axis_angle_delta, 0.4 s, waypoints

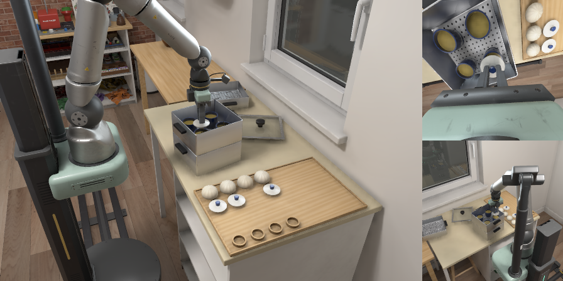R 417 -31 210, 0 0 -100, -13 -99 0, 15. Base. Camera 52 -1066 837, 30 78 -55, 93 -37 -1

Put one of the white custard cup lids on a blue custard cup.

position: 0.0 0.1 -3.5; rotation: -0.25 -0.70 0.67 0.1; gripper: 1.0
base: 0.0 0.0 0.0
